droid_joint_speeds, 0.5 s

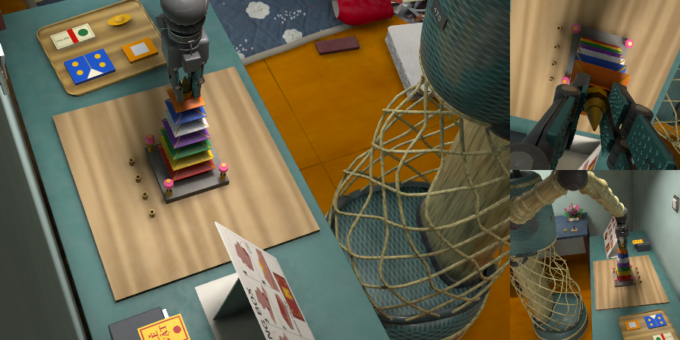R joints 122 22 39 112 110 47 151, 668 -72 316, 1 1 -100, -99 -14 -1, 23. Torso joints 823. Camera 821 884 1478, -18 -52 -83, -97 22 7

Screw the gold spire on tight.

[0.00, 0.00, 0.00, 0.00, 0.00, 0.00, -0.03, 0.67, 0.000]
